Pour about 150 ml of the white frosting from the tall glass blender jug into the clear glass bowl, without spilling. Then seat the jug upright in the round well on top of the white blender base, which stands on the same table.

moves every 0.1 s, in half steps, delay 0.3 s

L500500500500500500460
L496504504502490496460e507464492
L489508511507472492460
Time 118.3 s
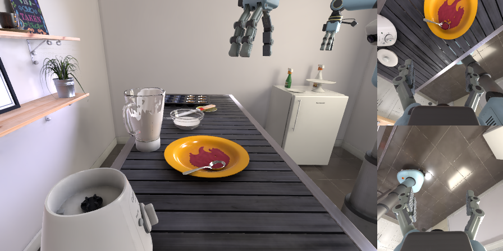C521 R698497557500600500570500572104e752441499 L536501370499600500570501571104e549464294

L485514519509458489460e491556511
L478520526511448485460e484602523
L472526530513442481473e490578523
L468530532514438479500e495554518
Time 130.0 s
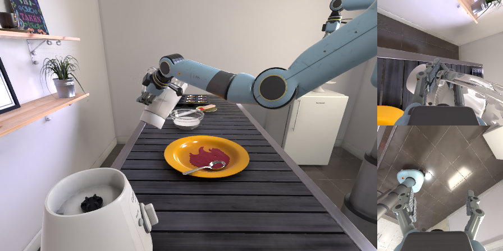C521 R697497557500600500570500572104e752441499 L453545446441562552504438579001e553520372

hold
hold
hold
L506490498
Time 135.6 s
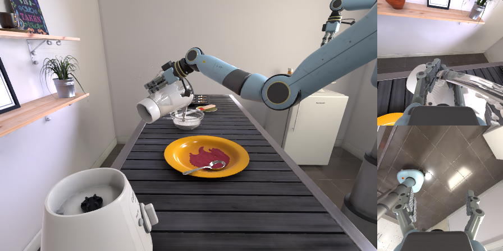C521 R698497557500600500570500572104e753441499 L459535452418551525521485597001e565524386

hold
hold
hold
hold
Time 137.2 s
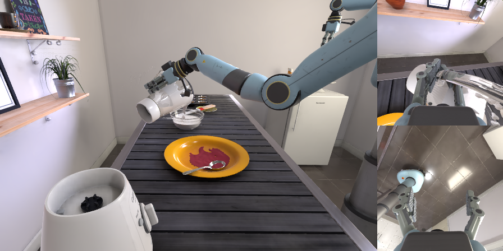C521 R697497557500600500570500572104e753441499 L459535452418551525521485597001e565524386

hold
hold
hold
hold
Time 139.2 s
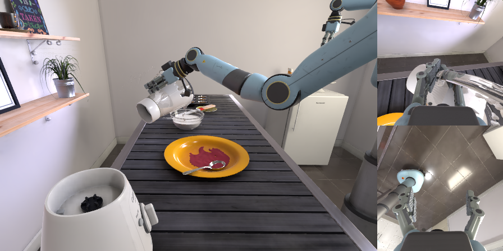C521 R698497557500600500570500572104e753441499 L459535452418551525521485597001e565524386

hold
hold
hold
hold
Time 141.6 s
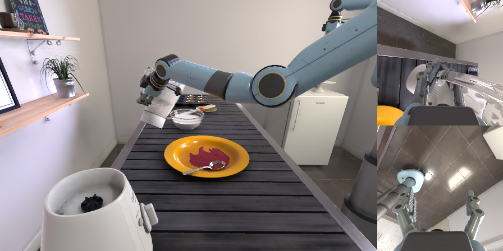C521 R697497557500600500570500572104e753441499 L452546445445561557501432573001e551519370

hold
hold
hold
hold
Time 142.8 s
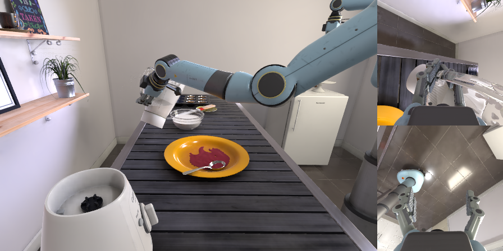C521 R697497557500600500570500572104e753441499 L453546445446561558501432573001e551519369

L551496430519524485500
L564494418519528485500
L570494413517530485500
L574496413515530485500
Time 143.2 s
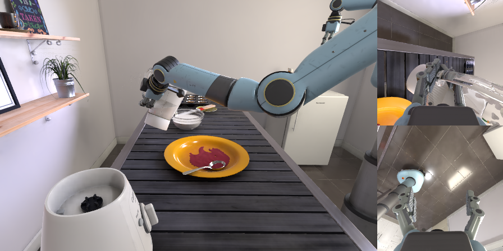C521 R697497557500600500570500572104e752441499 L458547438455559566504427568001e552522358

L576498415515530483500
L578498415513528481500
L580498414512526479500
L582500414510524479500
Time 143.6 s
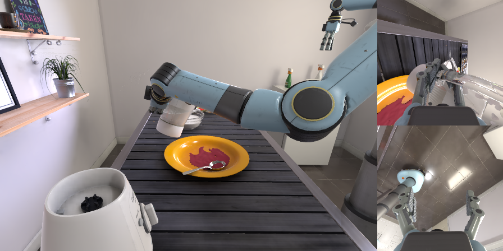C521 R698497557500600500570500572104e753441499 L473547418477553581513419557001e555522327

L582502416508524478500
L582502418506524476500
L584500418504524476500
L586498418504524476500
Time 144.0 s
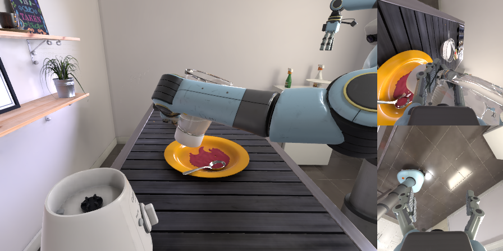C521 R698497557500600500570500572104e753441499 L490548401497548588514414548001e559512305

L588494418502528476500
L588490418502530478500
L584484426501534482500
L577480437499538486500
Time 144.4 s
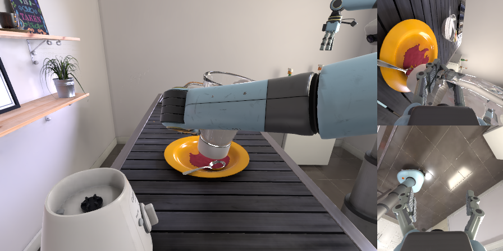C521 R698497557500600500570500572104e753441499 L507550384518545588512411543001e560496291

L564474450497540492500
L551472462496538496500e458406523
L542472471494538500500e458416527
L536472477492538499500e474448520
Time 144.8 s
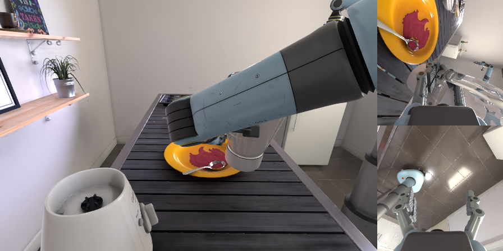C521 R698497557500600500570500572104e753441499 L523548371542542580516409539001e556480289

L532470476490538501500e489472509
L530472474490538503500e498490500
L530472476490536503500e506506494
L526472476490536503500e507512492
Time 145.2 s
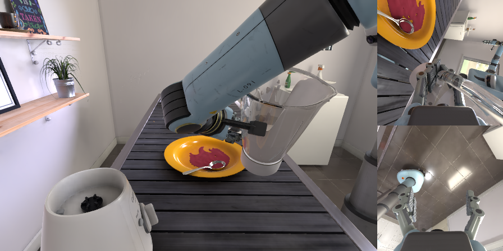C521 R698497557500600500570500572104e752441499 L531544366559547565531412535001e550469293

L524472476490534505500e500502500
L524474474490534505500e483454517
L524472474490536505500e472424530
L524472474488536503500e474432532
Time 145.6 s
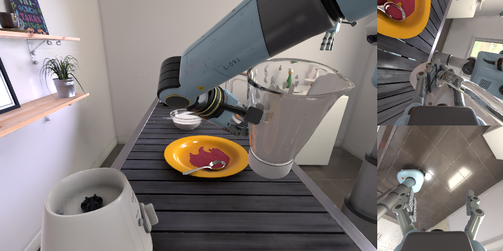C521 R698497557500600500570500572104e752441499 L536539362571554545547416528001e551471292

L522470474490536503500e478442532
L520472471492536503500e480444533
L518474471492538501500e479442539
L516474473492538501500
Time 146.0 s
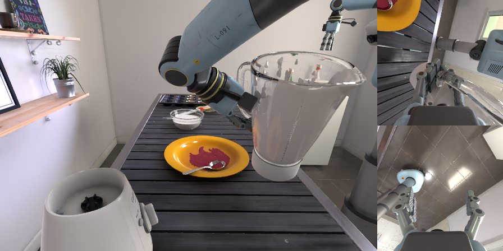C521 R698497557500600500570500572104e752441499 L539536358575560527557420518001e547462296

L514474475492536499500
L510476475492536499500
L508478473490536499500
L504478474490538499500
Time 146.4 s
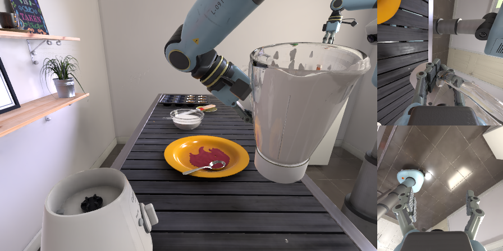C521 R698497557500600500570500572104e753441499 L543532352577563502563423499001e544452302

L502478474490538499500
L498478474490536499500
L494478473490536499500
L490478473490536499500
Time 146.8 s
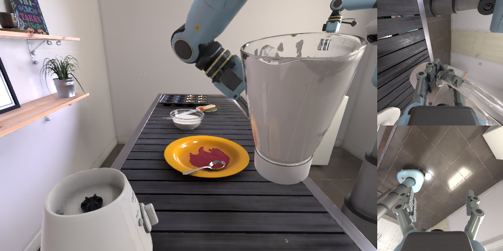C521 R698497557500600500570500572104e753441499 L545529347575563480560422483001e541443310

L486478471488538499500
L482476471488536497500
L476476470488536499500
L470476470488536501500
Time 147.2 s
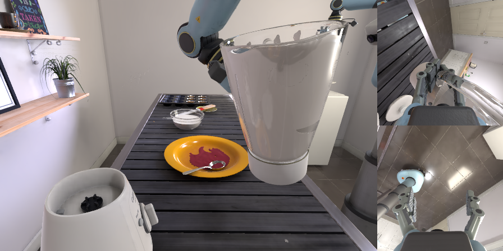C521 R698497557500600500570500572104e753441499 L543526341568561459552420469001e539438317

L460476469486536501500
L454476469486536501500
L444476468488536505500
L434476465489536507500
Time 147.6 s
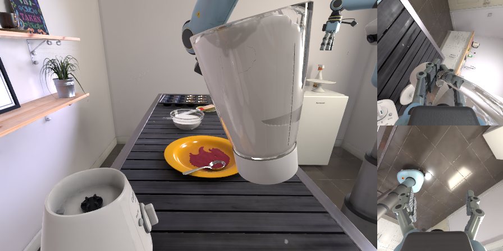C521 R698497557500600500570500572104e753441499 L538522334556556439538417459001e538434324

L424476464489536509500
L416478466491536511500
L410482467495538514500
L408488467497538514500
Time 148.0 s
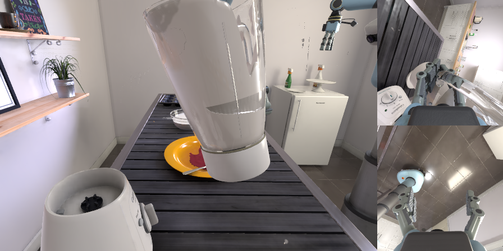C521 R698497557500600500570500572104e752441499 L525519326538551423525414455001e538433326

L408492467497536514500
L408498467499536514500
L412502468501538512500
L420506470501536510500
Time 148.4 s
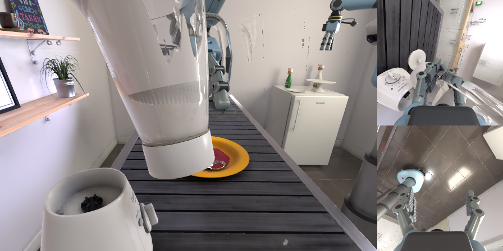C521 R698497557500600500570500572104e753441499 L506517319514551415515414451001e538434324

L436508475501532508500
L449506480502526506500
L463504487502520506500
L475500490499514508500
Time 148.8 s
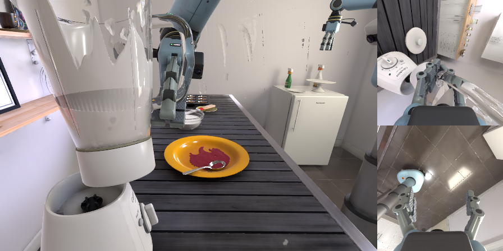C521 R697497557500600500570500572104e752441499 L490519312493552415503415448001e538438319

L486496497
hold
hold
L502490502501500512500
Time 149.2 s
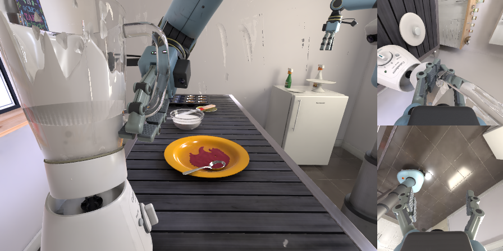C521 R697497557500600500570500572104e753441499 L481522308480552417493415448001e539441316

L502492502499500512500
L502492502499500510500
L502492504499500510500
hold
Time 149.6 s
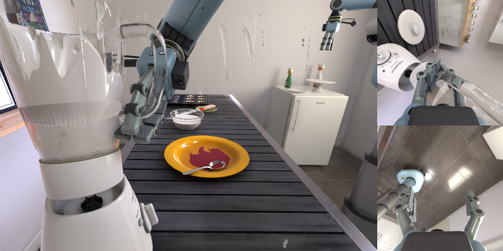C521 R697497557500600500570500572104e752441499 L481522308479551417495414448001e539442315

hold
L502490502501500508500
hold
L502492502499500508500
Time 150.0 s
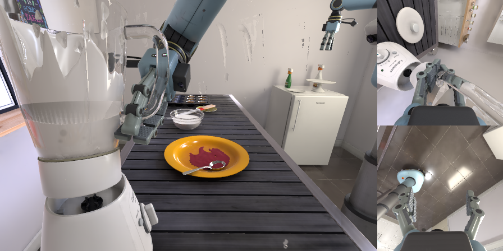C521 R698497557500600500570500572104e753441499 L481522308478550416496414449001e539441316

L502494502499500508500
L502492504
hold
hold
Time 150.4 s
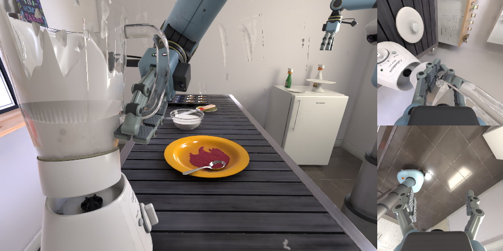C521 R698497557500600500570500572104e753441499 L481522308478550416497414450001e539442316

hold
hold
hold
hold
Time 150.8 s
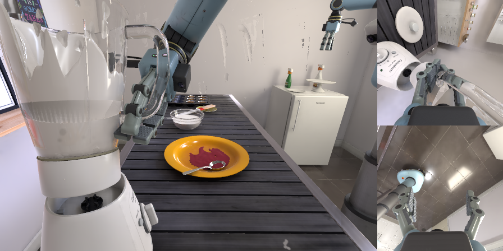C521 R698497557500600500570500572104e753441499 L481522308477550416497414450001e539442316

L502492504503498508500
L502494506505496510500
L501494508509494511500
L501494510511494511500
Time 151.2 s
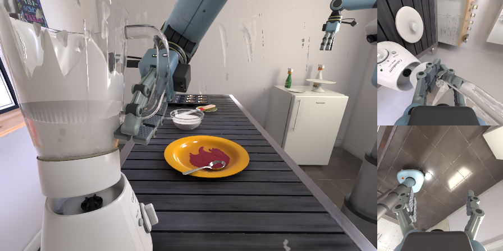C521 R697497557500600500570500572104e753441499 L481522308478550416497414450001e539442316

L501494510513492511500
L501496510513490511500
L501494512513490511500
L499494512513490511500
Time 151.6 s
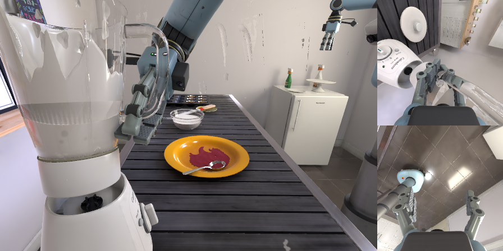C521 R697497557500600500570500572104e753441499 L481523309480554418501417445001e539441315

L499494512515490511500
L501496512513490511500
L501496512511490511500
L501494510511492511500
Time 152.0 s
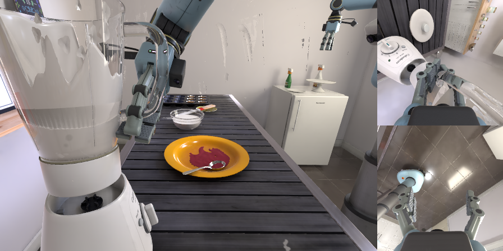C521 R697497557500600500570500572104e753441499 L480524311485563423509424436001e539440315

L501492508507494511500
L502492506503496508500
hold
hold
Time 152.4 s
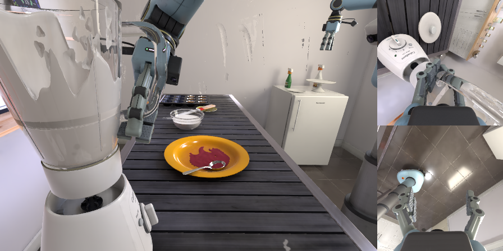C521 R697497557500600500570500572104e752441499 L480524313488569429516431430000e540440313

hold
hold
hold
hold
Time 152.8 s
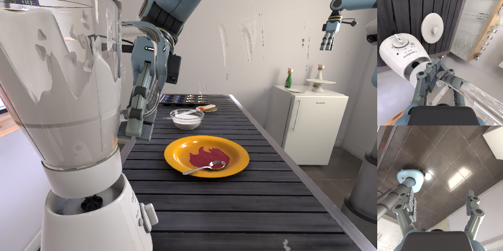C521 R697497557500600500570500572104e753441499 L480524313489570430517432429000e540440313

L502492504
hold
L500492504
hold
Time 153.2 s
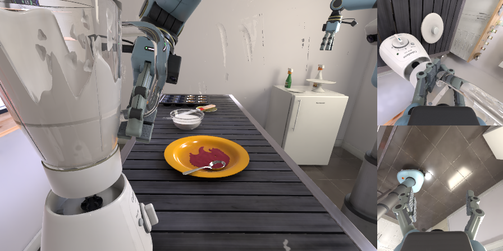C521 R697497557500600500570500572104e753441499 L480525313489570430517432429000e540440313

L502490504
hold
hold
hold
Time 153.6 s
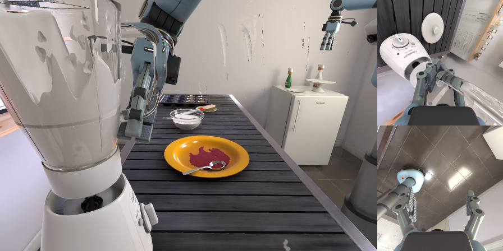C521 R697497557500600500570500572104e753441499 L480525313489570430517432429000e540440314

hold
hold
hold
hold
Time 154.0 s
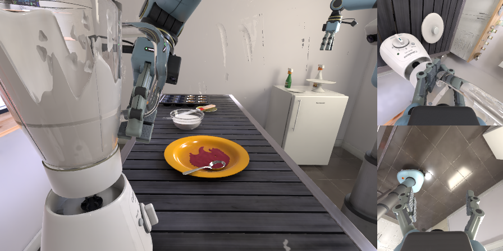C521 R698497557500600500570500572104e753441499 L480525313489570430517432429000e540440314

hold
hold
hold
hold
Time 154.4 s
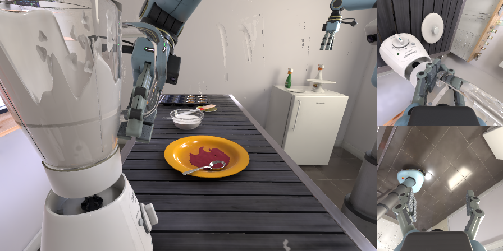C521 R697497557500600500570500572104e753441499 L480525313489570430517432429000e540440314

hold
hold
hold
hold
